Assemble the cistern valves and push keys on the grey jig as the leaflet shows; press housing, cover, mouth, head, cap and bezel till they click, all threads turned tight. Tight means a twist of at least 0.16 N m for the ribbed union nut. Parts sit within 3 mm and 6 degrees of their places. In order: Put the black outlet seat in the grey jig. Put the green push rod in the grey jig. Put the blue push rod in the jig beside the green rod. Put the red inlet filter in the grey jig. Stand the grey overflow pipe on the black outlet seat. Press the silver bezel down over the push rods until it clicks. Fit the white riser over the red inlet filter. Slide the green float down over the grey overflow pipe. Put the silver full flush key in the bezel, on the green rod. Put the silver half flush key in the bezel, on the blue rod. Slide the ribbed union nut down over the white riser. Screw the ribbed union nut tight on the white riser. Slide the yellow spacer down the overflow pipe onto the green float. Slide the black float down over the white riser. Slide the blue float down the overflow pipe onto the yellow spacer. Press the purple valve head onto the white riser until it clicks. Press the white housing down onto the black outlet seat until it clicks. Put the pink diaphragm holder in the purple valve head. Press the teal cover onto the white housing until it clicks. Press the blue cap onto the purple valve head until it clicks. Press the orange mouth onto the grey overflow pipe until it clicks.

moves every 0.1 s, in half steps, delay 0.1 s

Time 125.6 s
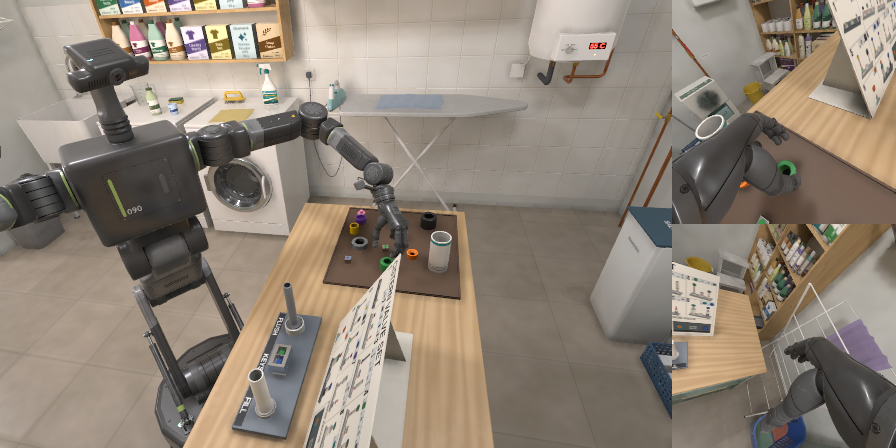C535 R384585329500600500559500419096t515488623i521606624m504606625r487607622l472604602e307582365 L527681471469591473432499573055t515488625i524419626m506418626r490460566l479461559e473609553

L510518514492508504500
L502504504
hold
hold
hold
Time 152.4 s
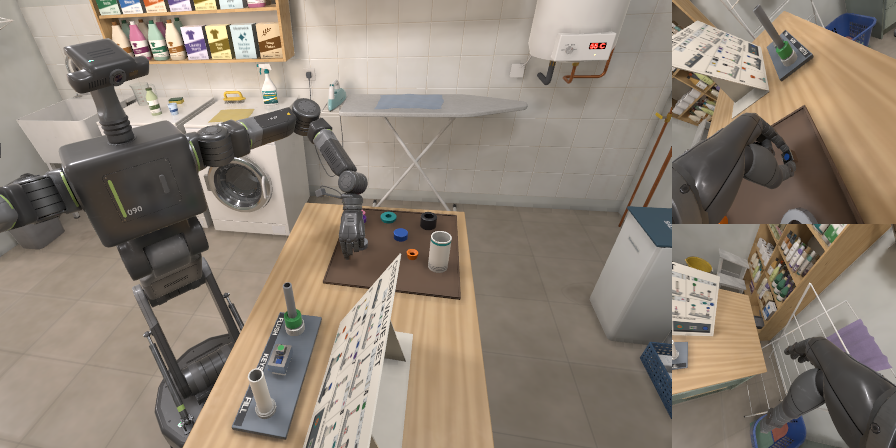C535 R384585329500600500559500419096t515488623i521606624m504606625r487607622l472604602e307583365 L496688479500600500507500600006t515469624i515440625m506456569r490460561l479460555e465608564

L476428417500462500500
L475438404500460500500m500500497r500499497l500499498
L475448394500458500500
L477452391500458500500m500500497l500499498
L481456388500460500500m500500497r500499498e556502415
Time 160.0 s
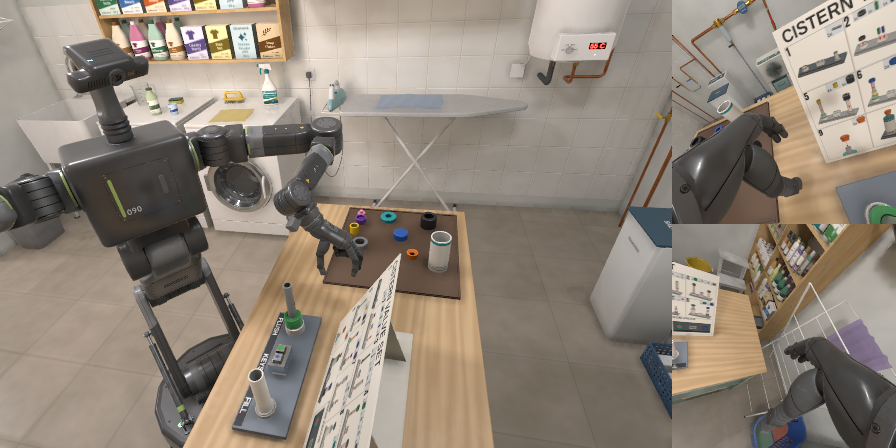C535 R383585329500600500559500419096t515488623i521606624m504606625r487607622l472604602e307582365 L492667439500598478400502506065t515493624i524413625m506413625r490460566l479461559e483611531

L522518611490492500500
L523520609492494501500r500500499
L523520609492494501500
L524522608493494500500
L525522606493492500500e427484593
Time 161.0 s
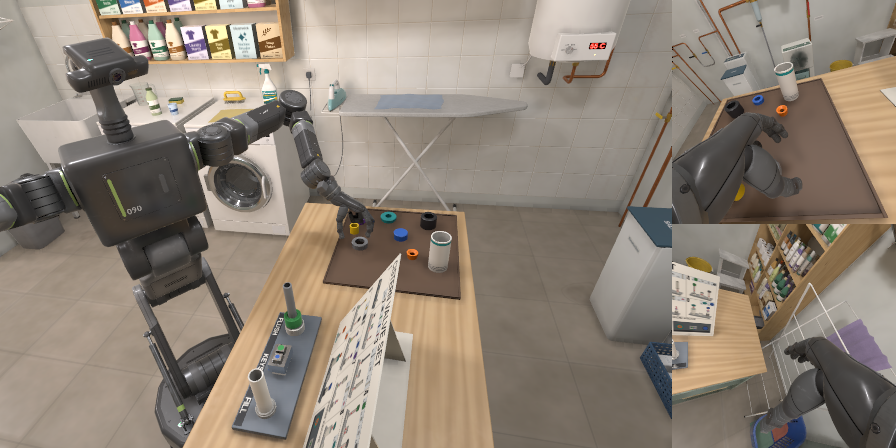C535 R383585329500600500559500419096t515488623i521606624m504606625r487607622l472604602e307582365 L504680493503593463400501493065t515493624i524413625m506413625r490460566l479461559e450603577

L515530558493494500500
L506518529
hold
hold
hold
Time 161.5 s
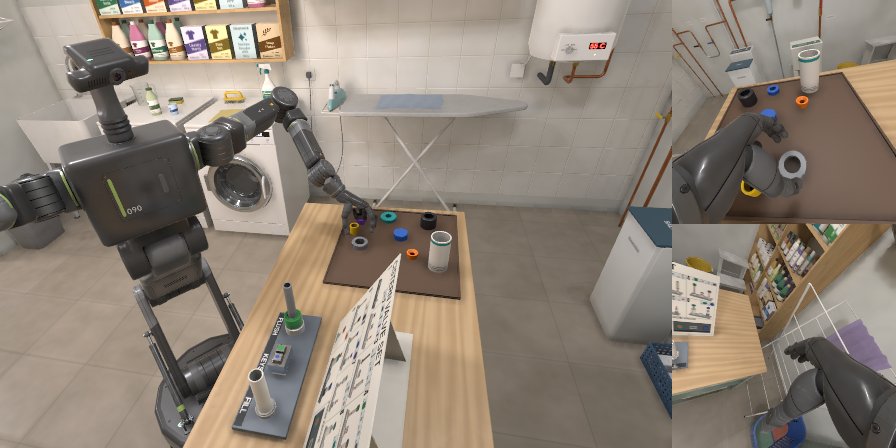C535 R383585329500600500559500419096t515488623i521606624m504606625r487607622l472604602e307582365 L507685503504591459401500490065t515493624i524413625m506413625r490460566l479461559e446603579

hold
hold
L499498494
hold
L499496494
hold
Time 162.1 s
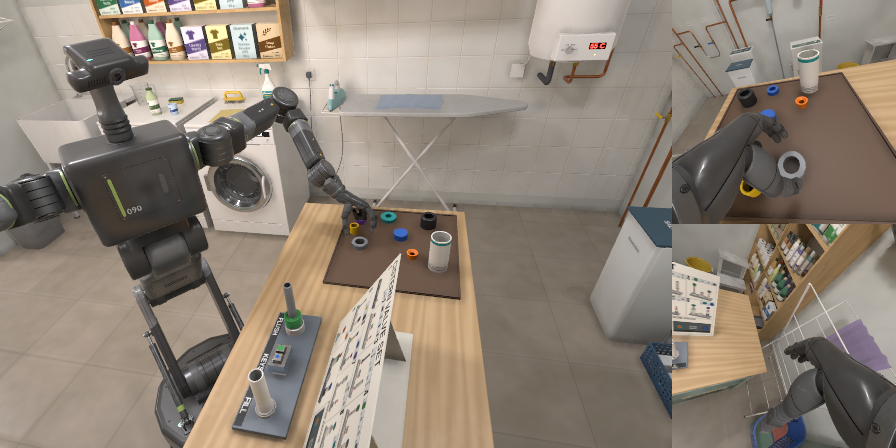C535 R383585329500600500559500419096t515488623i521606624m504606625r487607622l472604602e307582365 L507685503504591459401500490065t515493624i524413625m506413625r490460566l479461559e446603579

hold
hold
L500512500
L499528502e508516496
L499542502e512522494
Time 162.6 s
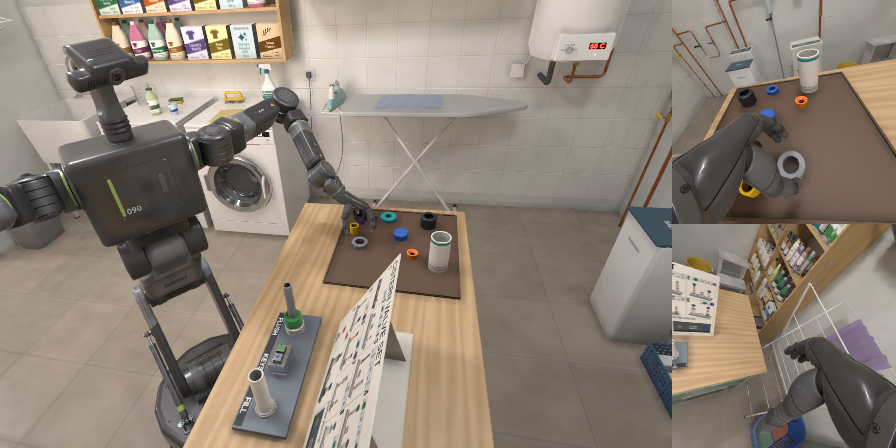C535 R383585329500600500559500419096t515488623i521606624m504606625r487607622l472604602e307582365 L507688503504591459401500490065t515493624i524413625m506413625r490460566l479461559e447604579

L500544500e513526492
L500540500
L498528499
L498514499
hold
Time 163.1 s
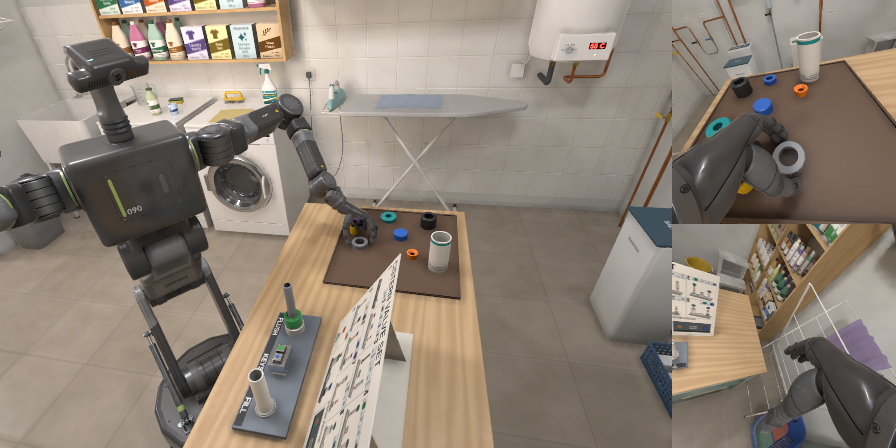C535 R383585329500600500559500419096t515488623i521606624m504606625r487607622l472604602e307582365 L507696503504591459401500490065t515493624i524413625m506413625r490460566l479461559e450609577

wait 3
L498500499
L497500500
hold
Lm499500500
hold
hold
Lt500495500i500505500m500505500
hold
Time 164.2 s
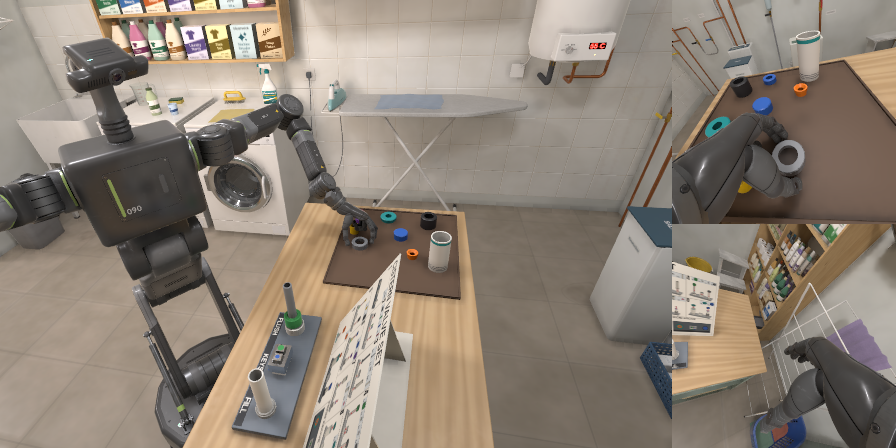C535 R383585329500600500559500419096t515488623i521606624m504606625r487607622l472604602e307582365 L507697503504591459401500490064t515492624i524414625m506413625r490460566l479461559e449609577

Lt500495500i500505500m500505500
Lt500496500i500505500m500505500
Lt500496500i500505500m500505500
L498496496t500496500i500505500m500505500
L497480490t500501500i500500499m499505500
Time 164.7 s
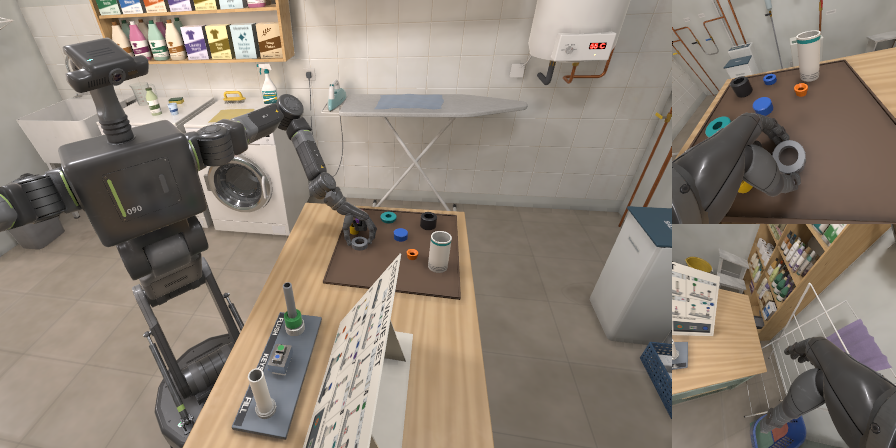C535 R383585329500600500559500419096t515488623i521606624m504606625r487607622l472604602e307582365 L507697503504591459401500490051t515487624i524421625m507421625r490460566l479461559e449609577

L493460478i500499500m499505500
L483450448500502500500m500505500
L473448417500504500500t500493499i500503500m500501499
L467452398t501485498i499507499m500503499r500500497l500500498
L469454392500504500500t501479497i499509499m500506498
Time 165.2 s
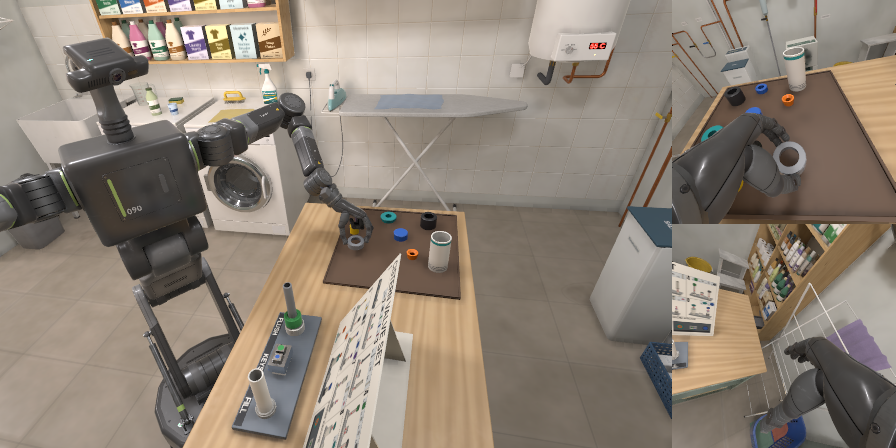C535 R383585329500600500559500419096t515488623i521606624m504606625r487607622l472604602e307582365 L503686489504591459400500491049t515486624i524422625m506423625r490460565l479461559e454608573

L469458392t501483498r500500497l501500497
L467458391t501482498i499510499m500509498r500500497
L468460394500502500500l501499498
L468460394500504500500r500500497l500500498
L469458395
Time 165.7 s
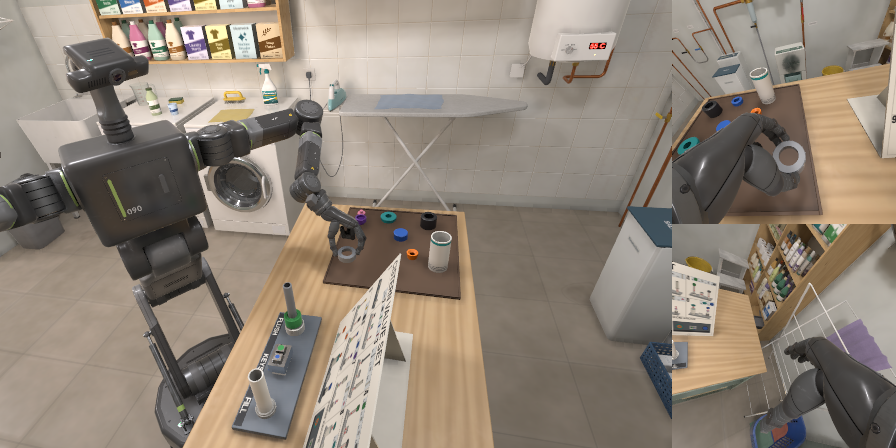C535 R383585329500600500559500419096t515488623i521606624m504606625r487607622l472604602e307582365 L495676462503591459400500494047t515485624i524422625m506423625r490460561l479460555e472609555

L471456393500504500500r500499497l500500498
L475456394500504500500e551488394
L476454392500504500500t501482497r500499498l500499498e542484385
L479452392500506500500e534476387
L476456392500506500500e525478390
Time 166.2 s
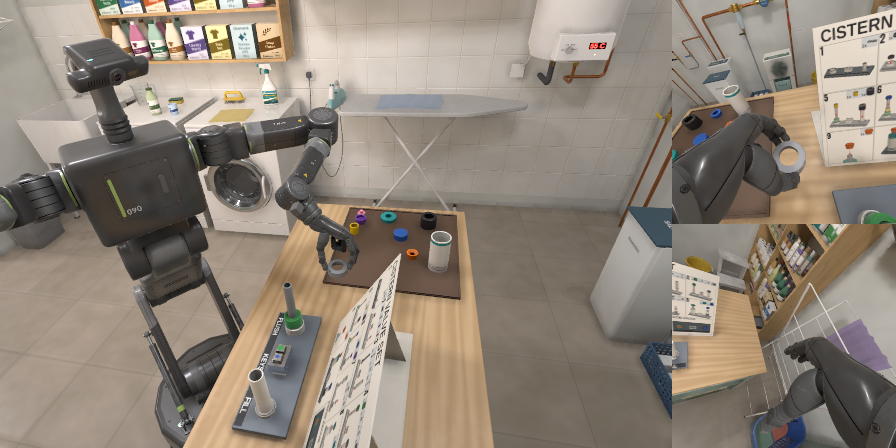C535 R383585329500600500559500419096t515488623i521606624m504606625r487607622l472604602e307583365 L489665435501591459400500497047t515485624i524422625m506423625r490459558l478459552e484606528

L471460393500506500500r500499499l500499499
L461468393498506499500
L453478398498506499500
L443484401r499499499e492490384
L438488401500504500500e483490382
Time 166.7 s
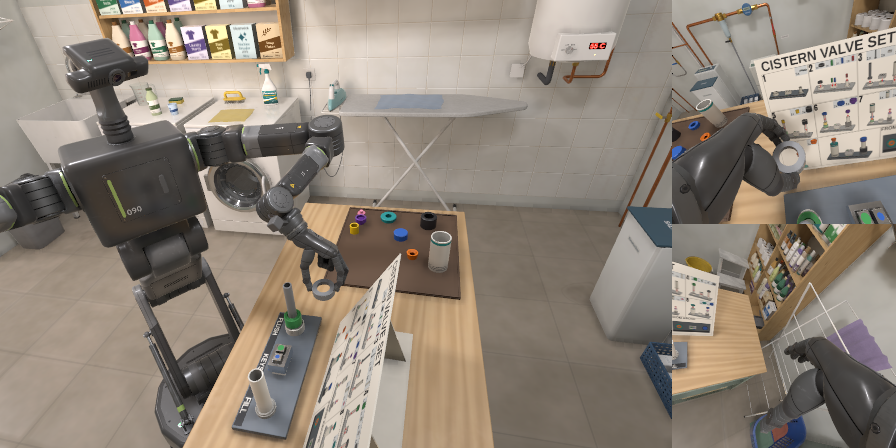C535 R383585329500600500559500419096t515488623i521606624m504606625r487607622l472604602e307582365 L479659408499591459400500502047t515485624i524422625m506423625r490458556l478458551e486603499

L436492403e475492384
L438494404e467496388
L435494405498502499500
L435494405498504499500
L434498406500504500500
